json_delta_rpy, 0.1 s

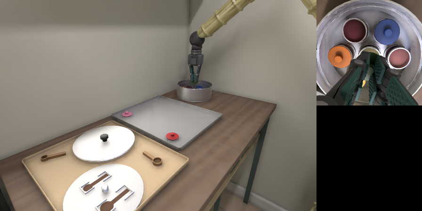R 735 -549 113, 0 1 -100, -100 10 0, 11. Base. Camera 547 555 408, 34 -85 -40, -93 -36 -1

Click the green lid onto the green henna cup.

{"arm": {"position": {"x": -0.2, "y": 0.1, "z": -2.8}, "grip": 0.00}}
